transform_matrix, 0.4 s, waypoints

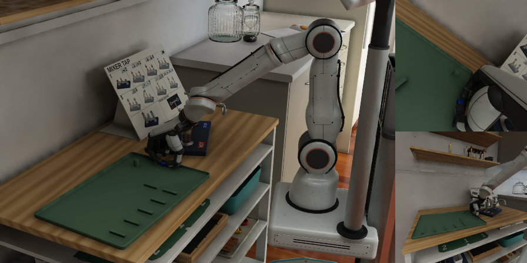R 561 -13 2, 0 0 -100, 94 -33 0, 4, tips 24 47 155, 25 84 157, 9 61 105, -14 57 93, -31 55 85. Base. Camera 106 1601 857, 19 -90 -40, -98 -21 1
matrix: 0.331 0.944 0.003 0.561 0.944 -0.331 0.002 -0.013 0.003 0.002 -1.000 0.002; gripper: 0.004; thumb: 0.024 0.047 0.155; index: 0.025 0.084 0.157; middle: 0.009 0.061 0.105; ring: -0.014 0.057 0.093; little: -0.031 0.055 0.085
base: 0.000 0.000 0.000

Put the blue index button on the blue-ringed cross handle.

matrix: 0.330 0.944 -0.001 0.560 0.944 -0.330 0.001 -0.013 0.000 -0.002 -1.000 0.004; gripper: 0.001; thumb: 0.025 0.050 0.153; index: 0.025 0.082 0.156; middle: 0.009 0.061 0.098; ring: -0.014 0.057 0.088; little: -0.029 0.057 0.079
